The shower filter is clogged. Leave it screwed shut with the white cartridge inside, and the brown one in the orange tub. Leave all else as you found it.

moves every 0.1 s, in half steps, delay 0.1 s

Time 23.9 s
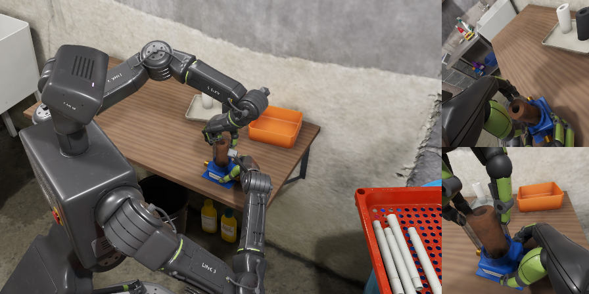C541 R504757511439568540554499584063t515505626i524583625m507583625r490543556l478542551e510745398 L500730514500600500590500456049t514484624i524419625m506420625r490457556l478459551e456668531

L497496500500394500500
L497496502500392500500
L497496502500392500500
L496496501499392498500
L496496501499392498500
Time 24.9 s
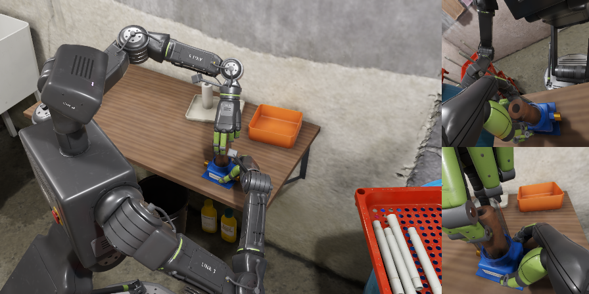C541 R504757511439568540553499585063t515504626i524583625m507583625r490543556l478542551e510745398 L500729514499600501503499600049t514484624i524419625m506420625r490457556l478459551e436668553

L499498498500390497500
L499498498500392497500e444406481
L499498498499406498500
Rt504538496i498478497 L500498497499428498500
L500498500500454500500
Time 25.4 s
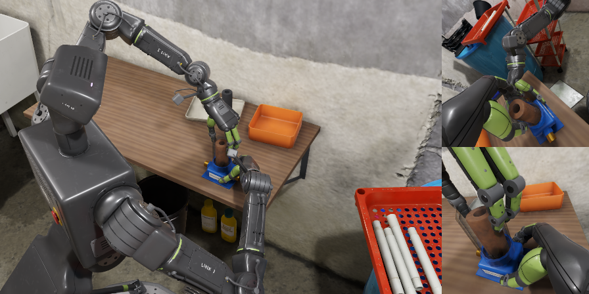C541 R504757511439568540554499584063t515504626i524583626m507583625r490543556l478542551e511745398 L500729514500600500421500561049t514484624i524419625m506420625r490457556l478459551e420648553

L500498500
hold
hold
Lt505458486i498522496m500520495
Lt502479496i499511499m500510498
L499498498502502499500t500501500i500499500m500500501
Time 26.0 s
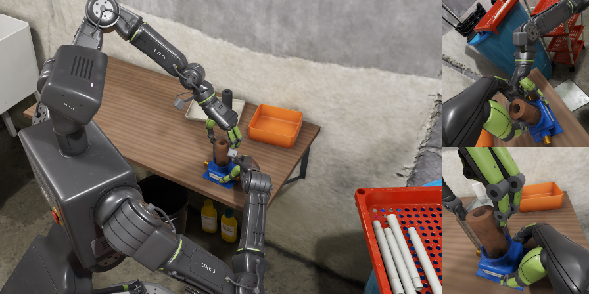C541 R504757511439568540554499584063t515504626i524583626m507583625r490543556l478542551e511745398 L500729514500600500413500550050t514484624i524419625m506420625r490457556l478459551e420641547

L499498498502504499500t500502500i500498500m500498500
L499498498500508500500t500504500i500496500m500496500
L499500498498526501500t500511499i500490500m500490499r500502502l500501502
L497500500500550500500i500492500m501490500r500501504l500501503
L498498501499576498500t500505500i500498500m501496500r500502507l501503504
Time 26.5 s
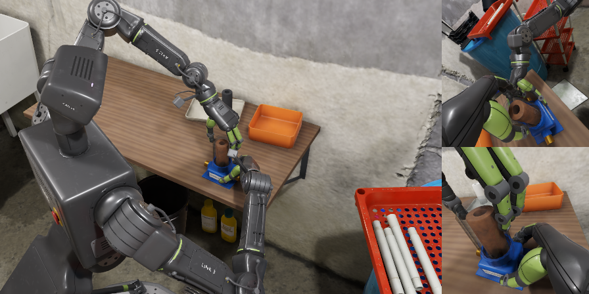C541 R504757511439568540554499584063t515504626i524583626m507583625r490543556l478542551e511746398 L500729514500600500419500558061t515490624i524414626m506415625r490457556l478459551e420644550

L498498501497596500500t500499500i500503500m501503500l501501505
L498498501498604501500m500504500r500500504
L499498498500606500500t501498500r500500502l500500503
L498498497500606500500r500500502
L498498497500606500500t500499500l500500502e584528446
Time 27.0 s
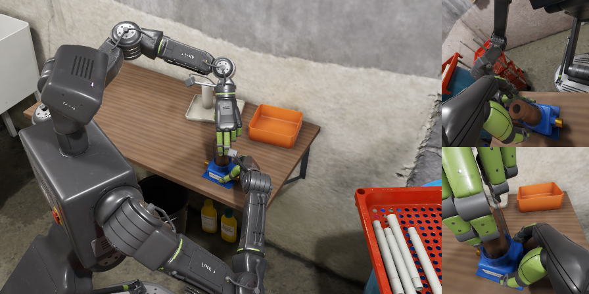C541 R504757511439568540554499584063t515504626i524583626m507583625r490543556l478542551e511746398 L500729514500600500501500600067t515494624i524413626m506413625r490459564l479461558e431666556

Rt505538496 L498498497500608500500r500500502
L498498497500608500500r500501501
L497498500501606502500r500501501
L497498500503606500500
L497498500503606500500
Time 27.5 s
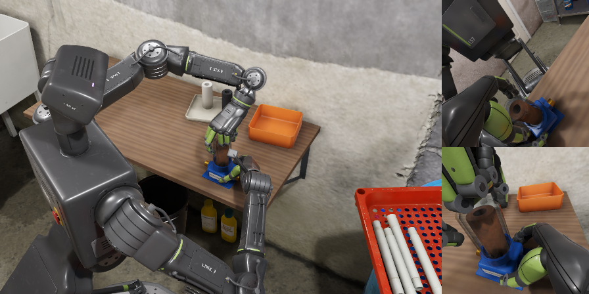C541 R504757511439568540554499584063t516504626i524583626m507583625r490543556l478542551e510746398 L500729514500600499579501561066t515494624i524413626m506413625r490460566l478461559e451673540

L497498500503606500500e526478449
L497498500502606499500
L496498501502606499500
L497498502500606500500
L498498501500606500500
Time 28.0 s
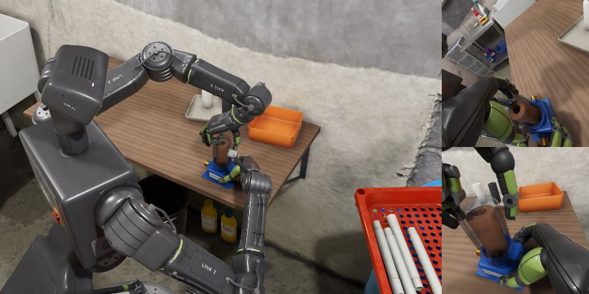C541 R504757511439568540554499584063t516504626i524583626m507583625r490543556l478542551e510746398 L500729514500600500590500457066t515494624i524413626m506413625r490460566l478461559e457668530

L497498500500606500500e478448502
L497498500500606500500
L497498502500604500500
L497500502500604500500e456470538
L496498501500604500500
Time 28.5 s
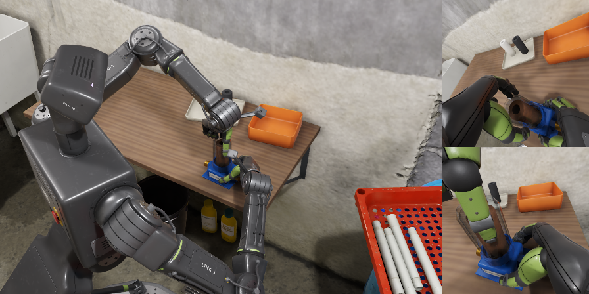C541 R504757511439568540554499584063t516504626i524583626m507583625r490543556l478542551e510745398 L500729514500600500512500401066t515494624i524413626m506413625r490460566l478461559e450658534

L497498500498606501500
L497498500498606501500
L497498500499604498500
L497500500499604498500e423514567
L497500500498604501500
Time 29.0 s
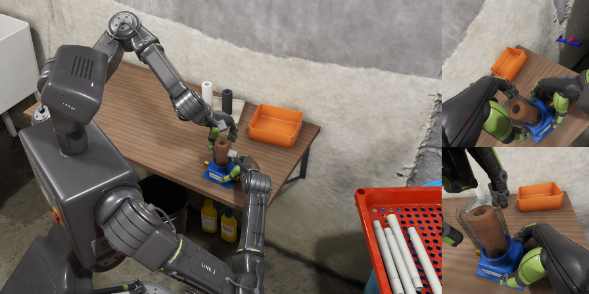C541 R504757511439568540554499584063t516504626i524583626m507583625r490543556l478542551e510745398 L500729513500600500423500436066t515494624i524413626m506413625r490460566l478461559e433655549

L497498500498598501500
L498500501499588498500e445518536
L498500501499578498500
L500498500498566501500
L500498500498544501500
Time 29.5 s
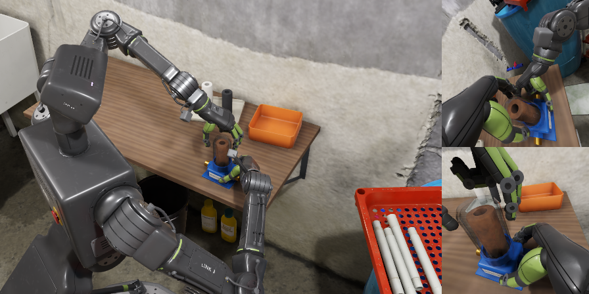C541 R504757511439568540554499584063t516504626i524583626m507582625r490543556l478542551e510745398 L500729513500600500401500515066t515494624i524413626m506413625r490460566l478461559e417660561

L501498502499520498500
Rt503538496
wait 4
L497500500
hold
hold
hold
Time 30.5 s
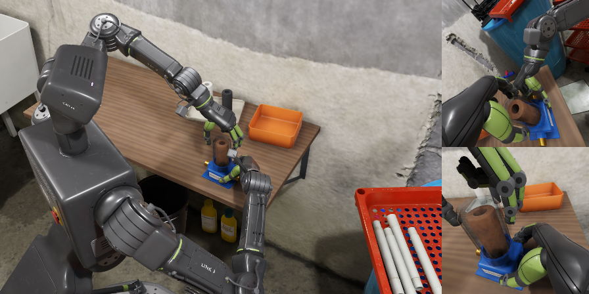C541 R504757511439568540554499584063t516504626i524583626m507582625r490543556l478542551e510745398 L500730514500600500404500529066t515494624i524413626m506413625r490460566l478461559e416663563

Lt500494500i500504500m500505500
L498498501500498500500
L498498501500496500500t500494500i500504500m500505500
Lt500495500i500504500m500505500
L499498498500498500500t500495500i500505500m500505500
L499498498500498500500t500501500i500505500m500499500
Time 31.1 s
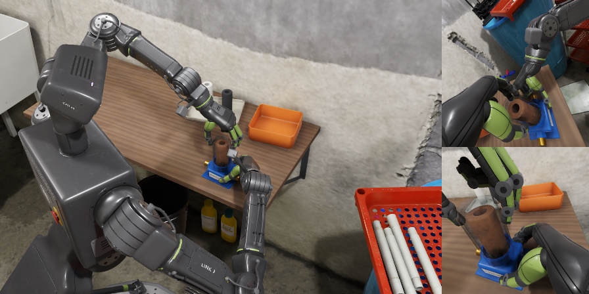C541 R504757511439568540554499584063t516504626i524583626m507582625r490543556l478542551e510745398 L500730514500600500404500527054t515487624i524418626m506418625r490460566l478461559e416663563

L499498498500496500500t501492499i500503499m500504499r500500499
L497498500500494500500t502474495i499510498m500512497r500500497l500500498
L497498500500478500500t504459489i498518497m499520495l501500497e505482491
L500498500502460499500t505457487i498521497m499521494r500500497
L500498500503438500500t505457486i498523496m499524493r500500497l501499497e526484482
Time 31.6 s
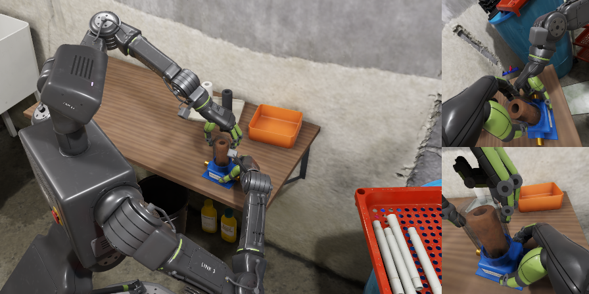C541 R504757511439568540554499584063t516504626i524583626m507583625r490543556l478542551e510745398 L500730514500600500401500514050t515485624i524420625m506419625r490460563l479461557e416661562

L500498500501420502500r500500497
L500498500500406500500r500500497l500500498
L498498501502398499500t504456485r500500497l500500498
L498498501502394499500
L498496501502392499500m500523493r500499498l500499498e578482428
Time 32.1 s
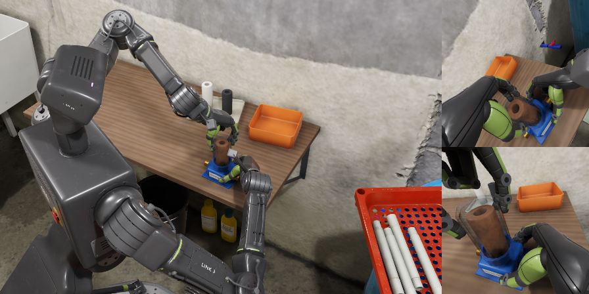C541 R504757511439568540554499584063t516504626i524583626m507583625r490543556l478542551e510746398 L500730514500600500421500438049t515485624i525421625m506420625r490460559l479460554e428656553

L498496501503392500500
L498496501503392500500
L496496501502394499500r499499499l500499499
Rt502537496 L496496501502394499500
L497496502503394500500
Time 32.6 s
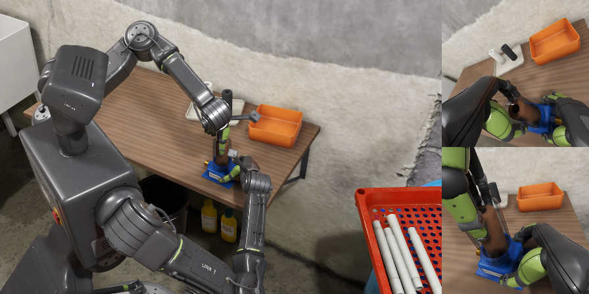C541 R504757511439568540554499584063t516504626i524583626m507583625r490543556l478542551e510746398 L500729514500600499511499401049t514485624i525421625m507420625r490459557l478459552e447655536

L498496501503394500500t506456484r500499499
L497496500502394499500e531556491
L496496501502394499500
L495496504501394502500e513530494
L497496502501394502500
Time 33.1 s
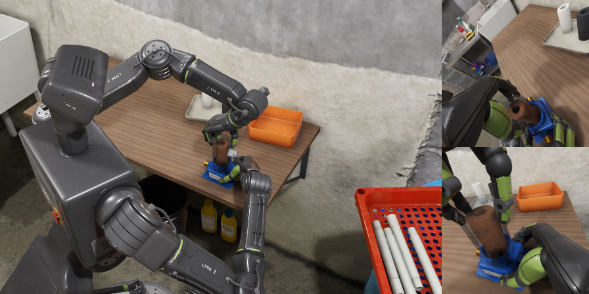C541 R504757511439568540553499584063t515504626i524582626m507582625r490543556l478542551e510745398 L500730514500600500590500456049t515485624i525421625m507420625r490458556l478458551e456667530

L498496501502394499500
L497496502502394499500
L496496501500394500500
L496496501500394500500
L496496501500394500500
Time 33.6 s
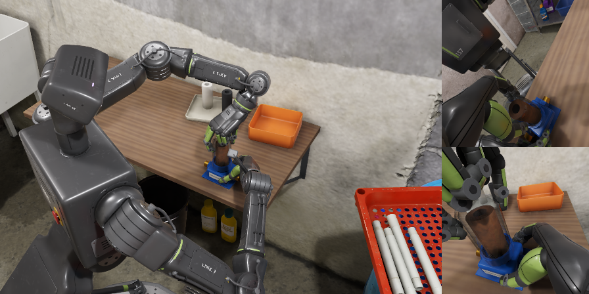C541 R504757511439568540553499585063t515504626i524582626m507582625r490543556l478542551e510745398 L500729514500600500590500544049t515485624i525421625m506420625r490458556l478458551e454671536

L497496500500394500500
L497496500500394500500
L497496500499392498500
L496496498499392498500
L496496498502394499500
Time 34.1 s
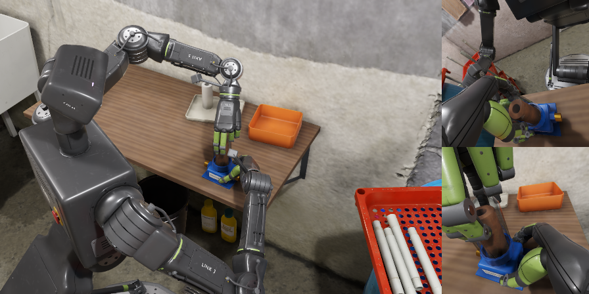C541 R504757511439568540553499584063t515504626i524582626m507583625r490543556l478542551e510745398 L500729514500600500501500600049t515485624i525421625m506420625r490458556l478458551e436668554

L499498498502394499500
L499498498500394500500
L499498498500406500500
L499498498502428499500e490402439
L499494498502454499500
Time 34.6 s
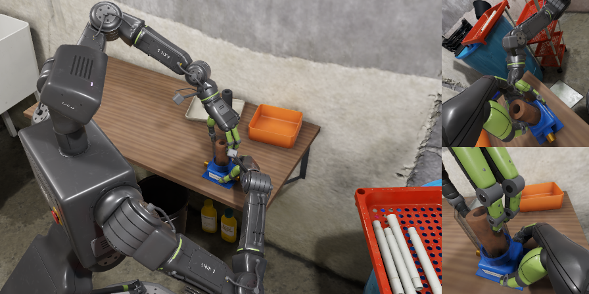C541 R504757511439568540554499584063t515504626i524583626m507583625r490543556l478542551e510745398 L500729514499600500421500561049t515485624i525421625m506420625r490458556l478458551e419650554

L500486500t506456485i496523495r500499499
L500484500500496500500
hold
hold
hold
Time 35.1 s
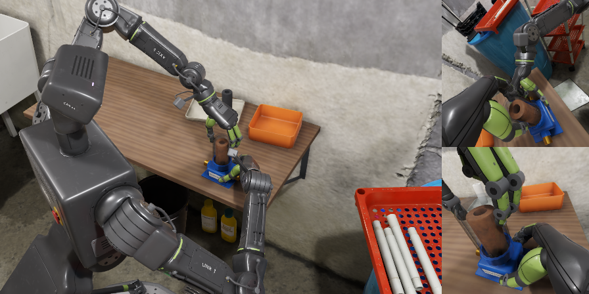C541 R504756511439568540553499585063t516504626i524582626m507582625r490543556l478542551e511745398 L500728514499600500413499549049t516485624i523420625m506420625r490457556l478458551e419640547

Lt504457486i498522495m500522493
Lt502479496i499511499m500511498
L499490498499502498500t500501500i500499500m500500501
L497492500499504498500t500502500i500498500m500498500
L497492500499510498500t500504500i500496500m500496500
L498494497500528500500t500512499i500490500m500490499r500502502l500501501
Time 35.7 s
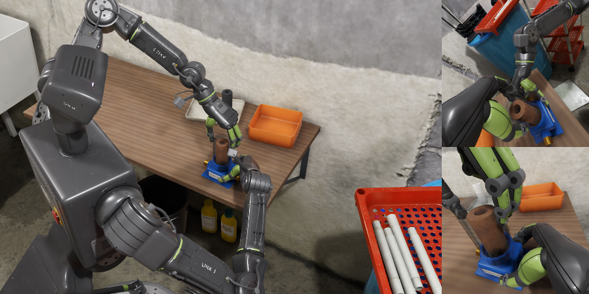C541 R504757511439568540554499584063t516504626i524583626m507582625r490543556l478542551e510745398 L500728514500600500414500551054t516487624i524418626m506418626r490457556l478458551e419641548

L497500500500548500500t499510499i500493500m500492499r500501504l501503503
L498504501500574500500t499505500i500499500m500498500r500503505l501502505
L498502501500592500500t499498501r500501506
L497500500498600501500m501503500l500500502
L498500497500602500500t500497500r500499503l500500502
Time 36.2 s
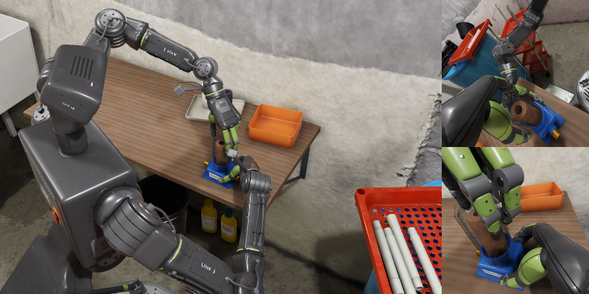C541 R504757511439568540554499584063t515504626i524582626m507582625r490543556l478542551e510745398 L500727514500600500452500588069t515497624i524413626m506412626r490460561l479461556e423659558

L499500498500602500500r500500502
L499500498500602500500r500500502l500500502
L497502500500602500500r500500502e582520440
L497502500501602502500l501500502
L496498498503602500500
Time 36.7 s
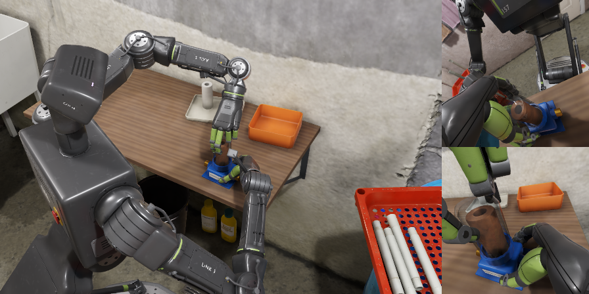C541 R504757511439568540554499584063t516504626i524583626m507582625r490543556l478542551e510745398 L500728514501600499535500594065t515493624i524413626m507413625r490460565l478461558e443671549

L496500498503602500500
L497500500503600500500
L498500501503602500500e532486447
L498498501503602500500e521470453
L497498500501600502500
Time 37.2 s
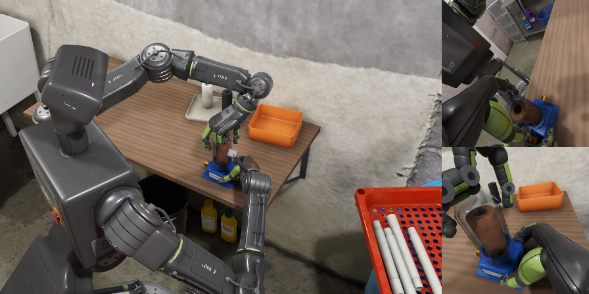C541 R504757511439568540554499584063t515504626i524583626m507582625r490543556l478542551e510745398 L500728514500600499599500516065t515493624i524413626m507413625r490459566l479461560e456671533

L496500501500600500500
Rt504537496 L497500502500602500500
L498498501500602500500e483460501
L498500501500600500500e476448501
L496500501500600500500
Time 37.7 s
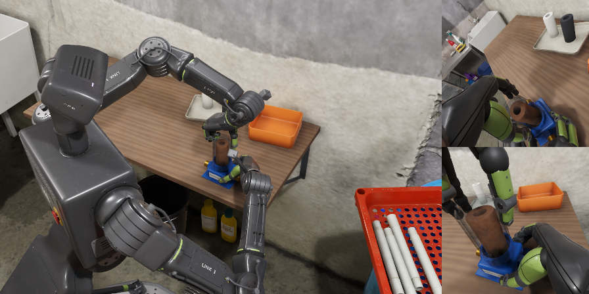C541 R504757511439568540554499584063t516504626i524582626m507582625r490543556l478542551e510745398 L500728514500600500570500428065t515493624i524413626m507413625r490459566l479461560e455663530

L496500501498596501500
L497498500498580501500
L497498500500560500500
L497498500500534500500
hold
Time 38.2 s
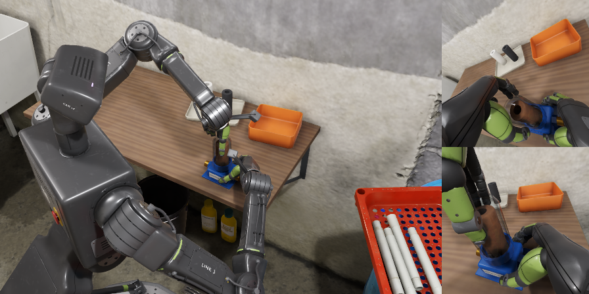C541 R504757511439568540554499584063t516504626i524582626m507582625r490543556l478542551e510746398 L500729514500600500501500400065t515493624i524413626m507413625r490459566l479461560e446655536

hold
L500500500t500495500i500503500m500505500
L500500500499496498500
Lt500495500i500503500m500505500
L497498500500496500500t500495500i500504500m500505500
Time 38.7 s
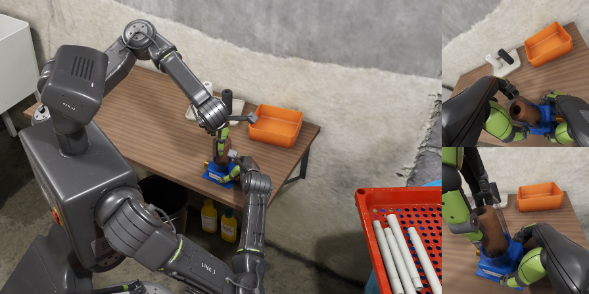C541 R504757511439568540554499584063t516504626i524583626m507582625r490543556l478542551e510746398 L500729514500600500492500400059t515490624i524415626m507417625r490459566l479461560e446655537

Lt500501500m500505500
L498498501500498500500t500501500i500504500m500502500
L498498501500496500500i500505500m499500500
L497498500500492500500i500505500
L497498500500478500500t500499500i500501500m500501500
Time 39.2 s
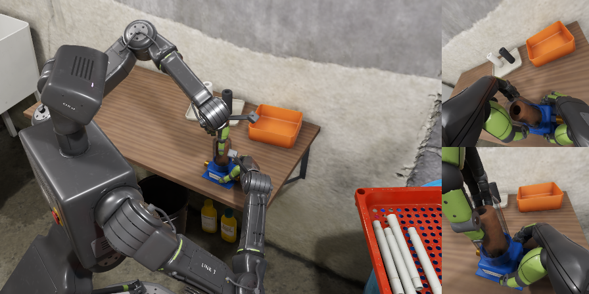C541 R504757511439568540554499584063t516504626i524582626m507582625r490543556l478542551e510746398 L500729514500600500496500400055t515491624i524420626m507420626r490459566l479461560e446655536

L497498500500460500500t501482498i499508498m500509498r500500498l500500499
L497498500500432500500t503466493i498516496m500517495r500500497l500500497e529512469
L497498500502410499500t504456487i498522495m499522493
L499496498502400499500r500500497l501500497e533544481
L497496500500400500500t505456486i497524494m499524492r500500497e529562498
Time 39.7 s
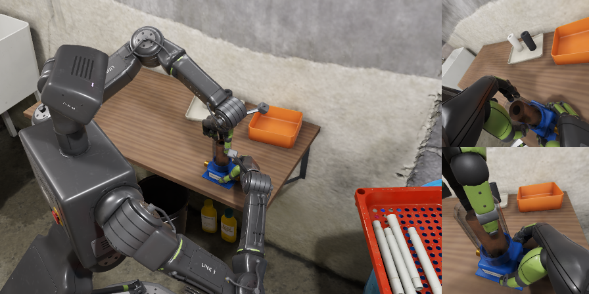C541 R504757511439568540554499584063t516504626i524582626m507582625r490543556l478542551e510745398 L500729514500600500544500410050t514487624i524422625m506421625r490460564l479461557e452658531

L496496501500400500500l501499498e522546495
L497496500502398499500r500500497l500500498e513520490
L497496500502398499500
L497496500500400500500r500500497l500500498
L497498500500400500500
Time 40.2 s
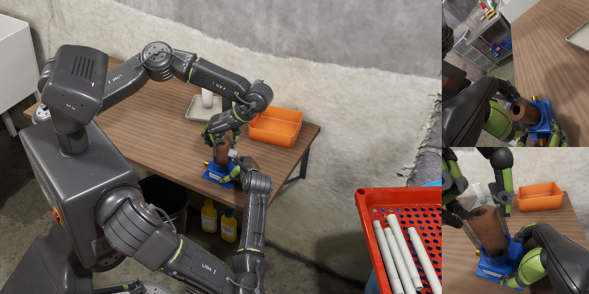C541 R504757511439568540553499584063t516504626i524582626m507582625r490543556l478542551e510745398 L500729514500600500599500485049t515486624i524423625m505422625r490460560l479461554e457668530

L497498500500398500500
L498498501500398500500t504457486m500523493r499499498l500499499
L497498502500398500500
L497498500502398499500
L497498500502398499500r500498499l500499499
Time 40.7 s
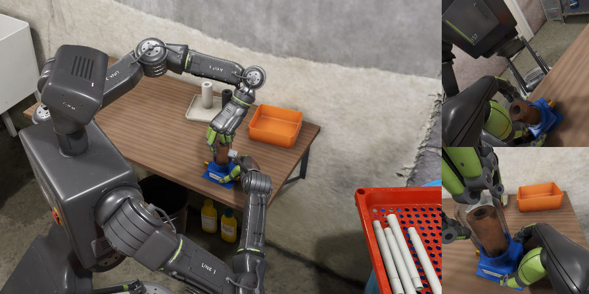C541 R504757511439568540554499584063t516504626i524582626m507582625r490543556l478542551e510745398 L500728514500600500569500572049t515486624i524422625m505422625r490459557l479460552e449671542

L498498501500398500500
L498498501500398500500
L498498501502398499500
L497498500502398499500
L497498500502398499500
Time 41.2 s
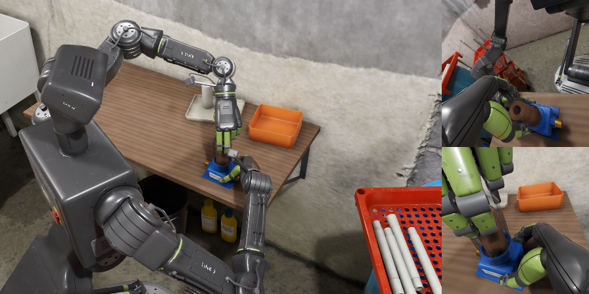C541 R504757511439568540554499584063t516504626i524582626m507582625r490543556l478542551e510745398 L500728514499600501481499598049t515486624i524423625m505422625r490457556l478459551e429664557

L498498501502400499500
L500498500502418499500e479404451
L499498498500440500500
L498492501500466500500
L498486501502488499500
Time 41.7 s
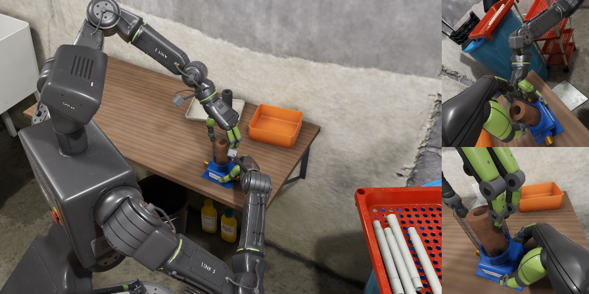C541 R504757511439568540554499584063t516504626i524582626m507582625r490543556l478542551e510745398 L500728513500600499416500554049t514486624i524423625m505422625r490457556l478459551e419643549

Lt503457486
hold
hold
hold
L499490498t503466492i498518497m501518495
Rt501538496m499483496 L497490500500502500500t501488499i499506500m500507499
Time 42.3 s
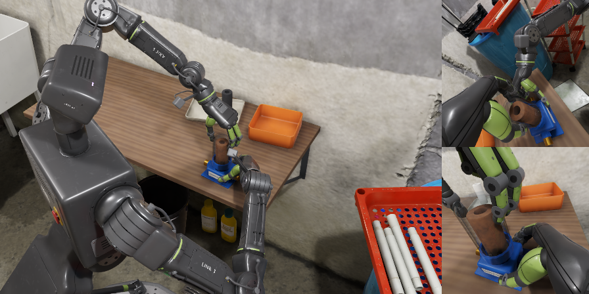C541 R504756511439568540554499584063t518504626i524582626m507582625r490543556l478542551e510745398 L500727514500600500413500549049t513486624i524423625m505421625r490457556l478459551e419640547

L497492500500504500500t500501500i500499500m500499500
L499492498500510500500t500503500i500497500m499497500
L499492498500528500500t500504499i500495499m500495499
Rt500538496 L497496500500550500500t501510499i500490499m500490499r500500503l500500503e505562545
L498502501500574500500t501508500i500494500m501495500r500501504l500501503
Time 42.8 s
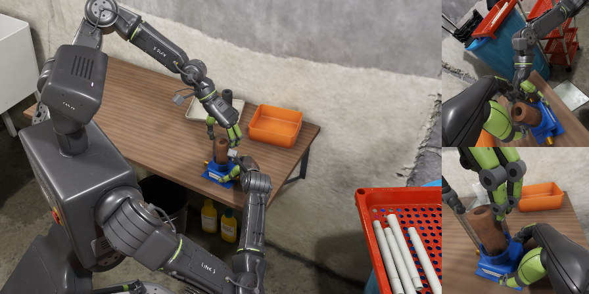C541 R504757511439568540554499584063t517504626i524582626m506582625r490543556l478542551e510745398 L500726513500600500419500558057t514490624i524419625m505418626r490457556l478459551e418644551

L500502500498592501500t501503500m501498500r500502507l501502506
L498502501498600501500t501498500r500501504l500501503
L496500498500602500500t500496500r500499503l500500503
L498500497500602500500r500500502l500500502
L498500497500602500500
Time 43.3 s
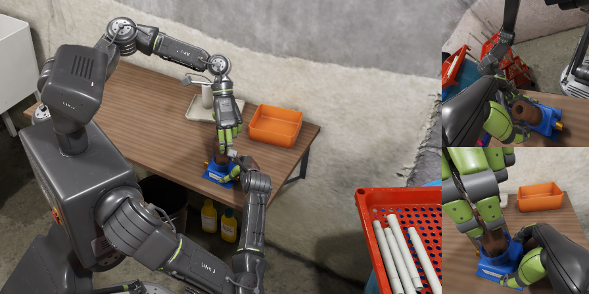C541 R504757511439568540554499584063t515504626i524582626m507582625r490543556l478542551e510745398 L500727514500600500488500599067t515495624i524413625m506413625r490459563l478460557e430664556

L497502500500602500500
L497500500501602502500r500501501l501500501
L497500500501602502500r500501501e565508431
L497500500503600500500r500500501
L497500500503600500500r500500501l500501501
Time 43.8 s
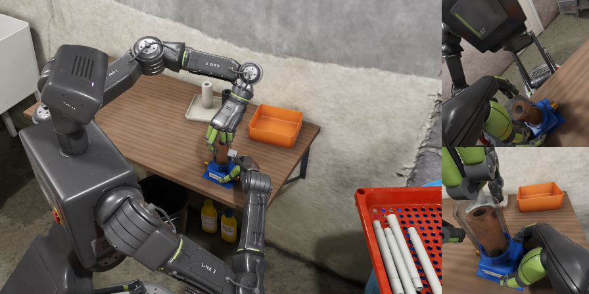C541 R504757511439568540554499584063t515504626i524582626m507582625r490543556l478542551e510745398 L500727514500600499568500574066t515494624i524413625m506413625r490459565l479460559e450671541

L497500500501602502500e530486445
L497500500500602500500e519470454
L497498500502602499500
L496500501502602499500
L497500502500600500500e493494508
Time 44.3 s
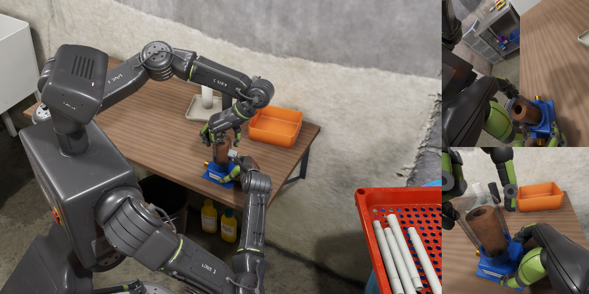C541 R504757511439568540554499584063t515504626i524582626m507582625r490543556l478542551e510745398 L500728514500600499599500487066t515494624i524413625m506413625r490460566l479461560e457667529

L498498501500600500500e485474507
L498500501500600500500e475440497
L497498500500600500500
L496500501498596501500e465462523
L497500502498580501500
